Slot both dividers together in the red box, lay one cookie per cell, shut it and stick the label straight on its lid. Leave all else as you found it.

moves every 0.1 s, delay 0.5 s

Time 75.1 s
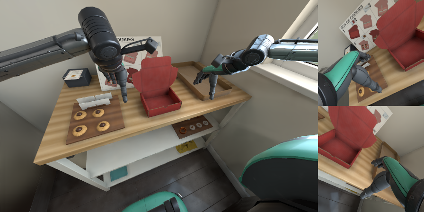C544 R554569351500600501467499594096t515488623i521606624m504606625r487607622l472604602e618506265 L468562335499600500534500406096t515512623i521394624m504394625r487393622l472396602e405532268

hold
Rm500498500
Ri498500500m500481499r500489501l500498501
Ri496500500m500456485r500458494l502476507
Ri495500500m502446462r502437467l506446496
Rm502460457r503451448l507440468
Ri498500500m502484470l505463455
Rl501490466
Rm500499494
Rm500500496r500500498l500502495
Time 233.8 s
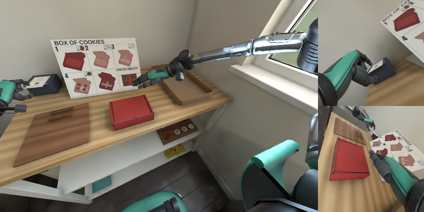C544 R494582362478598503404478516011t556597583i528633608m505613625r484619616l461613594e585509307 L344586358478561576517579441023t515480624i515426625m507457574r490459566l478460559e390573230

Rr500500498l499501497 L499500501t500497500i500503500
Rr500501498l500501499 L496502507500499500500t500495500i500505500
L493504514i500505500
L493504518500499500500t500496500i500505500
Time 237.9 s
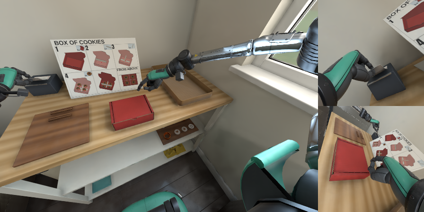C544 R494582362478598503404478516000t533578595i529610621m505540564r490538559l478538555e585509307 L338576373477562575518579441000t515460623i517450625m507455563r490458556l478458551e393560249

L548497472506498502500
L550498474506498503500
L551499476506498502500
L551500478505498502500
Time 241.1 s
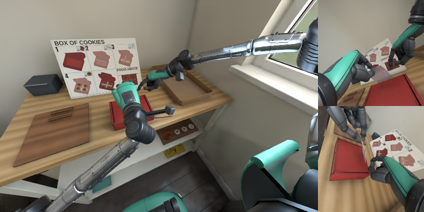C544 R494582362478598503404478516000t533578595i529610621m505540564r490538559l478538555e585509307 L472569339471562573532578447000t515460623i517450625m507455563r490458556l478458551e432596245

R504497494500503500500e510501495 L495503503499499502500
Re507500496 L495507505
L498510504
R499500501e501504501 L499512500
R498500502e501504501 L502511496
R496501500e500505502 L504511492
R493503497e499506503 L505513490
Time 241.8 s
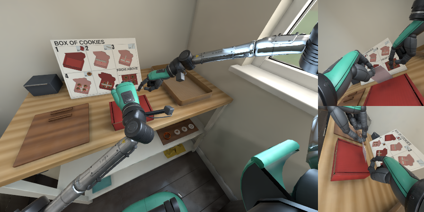C544 R495582360478598504404478518000t533578595i529610621m505540564r490538559l478538555e587509306 L471570340469562573531579447000t515460623i517450625m507455563r490458556l478458551e431596245

R488506494e496505504 L504515489
R483509490e493503505 L503517490
R479512487e492505506 L503517491
R479513486e491507507 L503516492
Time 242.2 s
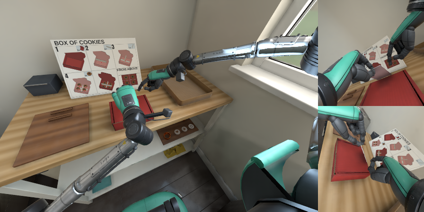C544 R495582361478598504404478518000t533578595i529610621m505540564r490538559l478538555e588511306 L471575339469562572531578447000t515460623i517450625m507455563r490458556l478458551e430597243

R484516488 L503515493
R489513492 L503511495
R494509496 L501506497
L500502499
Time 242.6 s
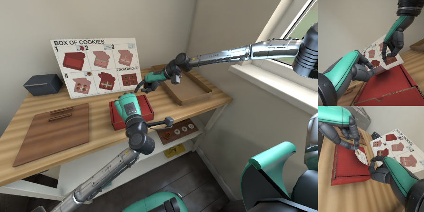C544 R489585358478598504404478518000t533578595i529610621m505540564r490538559l478538555e585513308 L473582335469562573531579447000t515460623i517450625m507455563r490458556l478458551e430599238

L500500500
hold
R500500499
hold
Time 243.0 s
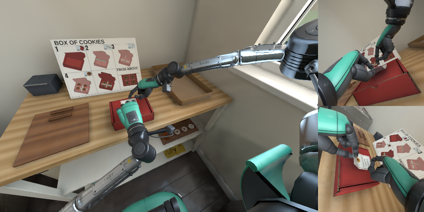C544 R483591354478598504404478518000t533578595i529610621m505540564r490538559l478538555e582514311 L474587332469562573531579447000t515460623i517450625m507455563r490458556l478458551e429600236

hold
hold
R500503500
R500507499
R501509499
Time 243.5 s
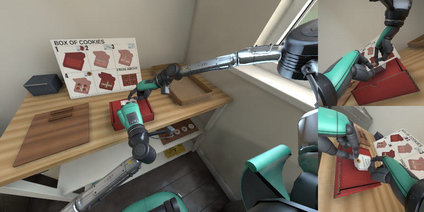C544 R482591353478598504404478518000t533578595i529610621m505540564r490538559l478538555e582515311 L474588332469562573531579447000t515460623i517450625m507455563r490458556l478458551e429600236

R501509499
R500508500
R500507500
R500507500
hold
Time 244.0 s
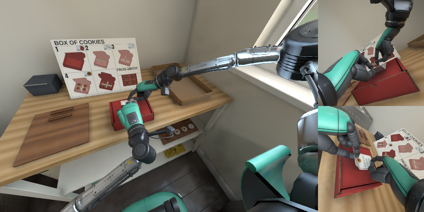C544 R482593353478598504404478518000t533578595i529610621m505540564r490538559l478538555e581516311 L474588333469562573531579447000t515460623i517450625m507455563r490458556l478458551e429600236

Ri499496502
hold
Lt501494498i501509496
Ri499495502 Lt500498499i500503499
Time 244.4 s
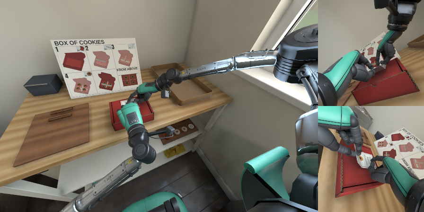C544 R482595354477597504405476518000t533578595i529612620m505540564r490538559l478538555e582518312 L474587333469561573531579447000t515460623i517450625m507455563r490458556l478458551e429600236

Lt500501500i500499500
Ri499495502 Lt500501500i500499500
Ri498494502 Lt500502500i500498500
Lt500503500i499497500
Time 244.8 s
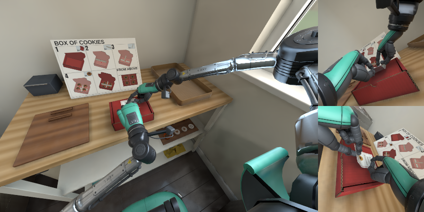C544 R482595354476597504405476518000t533578595i529612621m505540564r490538559l478538555e582518312 L474588333469561573531579447000t515460623i517450625m507455563r490458556l478458551e429600236

Lt500506500i499493500m500500502r500501501l500501501
Lt500507501i499493500m500499504r500501504l500501504
R500505500i499494503 Lt500508501i499494500m500501505l500501503
Lt500506501i499496501m499502507r500501507l501502503
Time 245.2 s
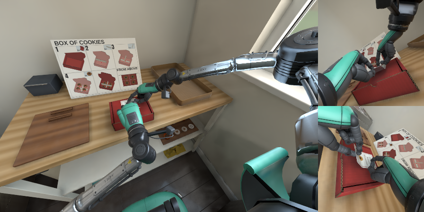C544 R482595354476597504405476518000t533578595i529612621m505540564r490538559l478538555e582518312 L474588333469561573531579447000t515461623i517448625m507455563r490458556l478458551e429600236

Ri499493503 Lt501505501r500501505l501502503
Ri499494502 L500500499m500501504r500501504l501501503
Ri499493502 L501501498m500500502r500500502
Ri499494502 L502501496t501500500m500500502l500500502
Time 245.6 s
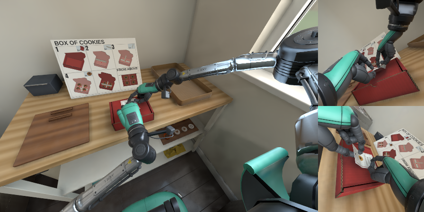C544 R482595354476597504405476518000t533578595i529611621m505540564r490538559l478538555e582518312 L474587333469561573531579447005t515468624i516442625m507454566r490459559l478460554e429600236

L503500493t501499500r500500501
Ri498494502 L505499489t500499500m500500501
L505500488t500497500
Ri498493502 L505501488t499496500
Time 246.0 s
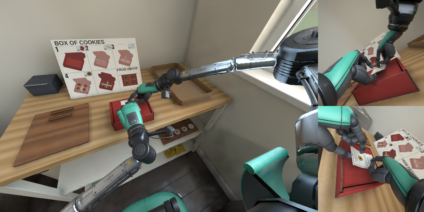C544 R482595354476597504405476518000t533578595i529611621m505540564r490538559l478538555e582518312 L474587332469561573531579447011t515473625i515438626m506457572r490460565l479461558e429600236

L505500488
L503500492
Lt500499500
Ri499493503 L500500501
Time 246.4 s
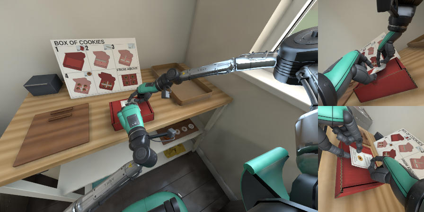C544 R482595353476597504405476518000t533578595i529611621m505540564r490538559l478538555e582518312 L475587329469561573531579447009t516472625i515438626m506457574r490460566l479462559e430601234

hold
Ri499492503
hold
hold
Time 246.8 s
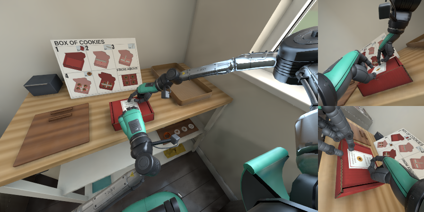C544 R482595353476597504405476518000t533578595i528610621m505540564r490538559l478538555e582518312 L477588325469562573531579447006t515469625i515438626m506457574r490460566l479462559e430602232

hold
L500501502
hold
L499500501
hold
R501502500 L499500497e497498501
R501495500i499492503 L499499492
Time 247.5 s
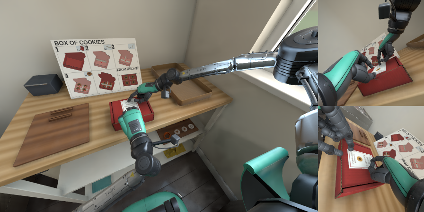C544 R482595354476597504405476518000t533578595i529610621m505540564r490538559l478538555e582518312 L477588325469562573531579447006t515468625i515438626m506457574r490460566l479462559e430602232

R502490496 L496496486
R504488488 L492492479
R507492481i500502499 L485487474
R508501478i501506498 L477482471
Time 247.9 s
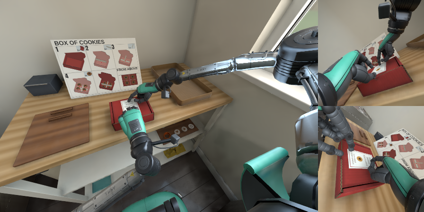C544 R482595354476597504405476518000t533578595i529610621m505540564r490538559l478538555e582518312 L477588325469562573531579447006t515468625i515438626m506457574r490460566l479462559e430602233

R507509482i501506498 L471479471e473494481
R504513490 L468478474e470490482
R501512496i500502499 L472481481e475490485
R500508499 L483489490
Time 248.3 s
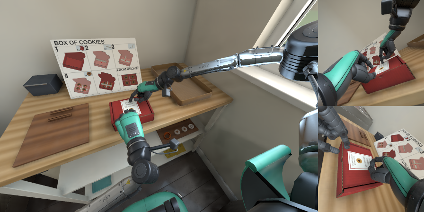C544 R484591350478597504404477518000t533578595i528603624m505540564r490538559l478538555e584513309 L474585318469562573531579447006t515468625i515438626m506457574r490460566l479462559e426602227

hold
R500505500
Ri500498501 L500500501
Ri500497501
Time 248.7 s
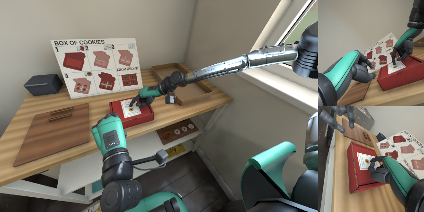C544 R486595344478597504404478518000t533578595i529610622m505540564r490538559l478538555e586513308 L462576306470562573531578447006t515468625i515438626m506457574r490460566l479462559e414598220

hold
Ri500496501
R500502500
R500491500i501496502
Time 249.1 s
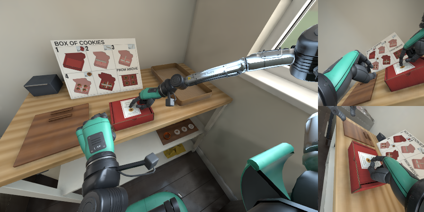C544 R486596344477597504405476518000t533578595i529612620m505540564r490538559l478538555e586514308 L460575305469562573531578447006t515468625i515438626m506457574r490460566l479462559e413598219

R500477501
R504465505i500498501
R510461509i500501500e514494489
R515462514i499502499e520504489
R517466516e519509491
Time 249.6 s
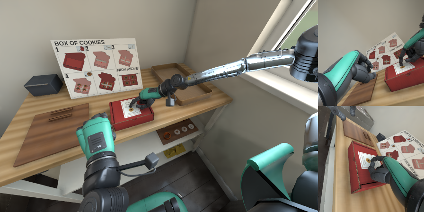C544 R486595344477597504405476518000t533578595i529611620m505540564r490538559l478538555e586513308 L460575305469562572531578447006t515468625i515438626m506457574r490460566l479462559e413598219

R514473514e514510494
R510480510i500501500e511510496
R505489505e505507499
R502495502e502504500
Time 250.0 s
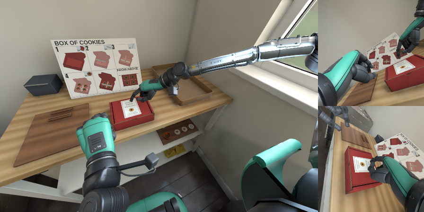C544 R489581347478597504404478518000t533578595i529608622m505540564r490538559l478538555e592510303 L460575305469562573531578447006t515468625i515438626m506457574r490460566l479462559e413598219

Re501502500
hold
hold
hold
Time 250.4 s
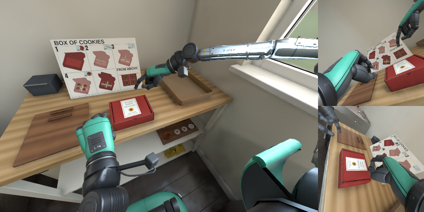C544 R494571351478597504404478518000t533578595i528610621m505540564r490538559l478538555e596513301 L460575305469562573531578447006t515468625i515438626m506457574r490460566l479462559e413598219

hold
R499500499
hold
hold
R500500500
